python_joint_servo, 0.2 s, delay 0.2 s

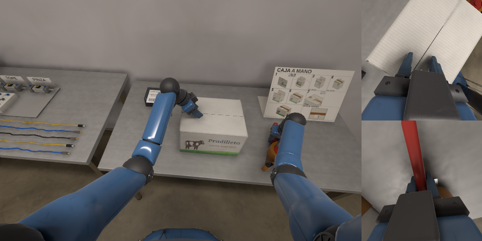R joints 30 35 53 2 -78 -10, 599 -512 21, 18 -6 -98, -35 -93 0, 26. L joints -18 37 79 27 -92 -46, 643 -79 210, 19 -54 -82, -94 -33 0, 46. Torso joints 676. Base. Head 0 52. Camera 104 0 816, 62 0 -78, 0 -100 0
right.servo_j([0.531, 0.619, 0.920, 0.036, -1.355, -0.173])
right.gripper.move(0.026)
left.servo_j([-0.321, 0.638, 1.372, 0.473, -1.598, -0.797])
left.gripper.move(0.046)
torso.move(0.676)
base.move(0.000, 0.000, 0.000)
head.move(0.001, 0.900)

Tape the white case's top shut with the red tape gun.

right.servo_j([0.536, 0.547, 1.200, 0.093, -1.467, -0.210])
right.gripper.move(0.000)
left.servo_j([-0.322, 0.635, 1.359, 0.469, -1.585, -0.803])
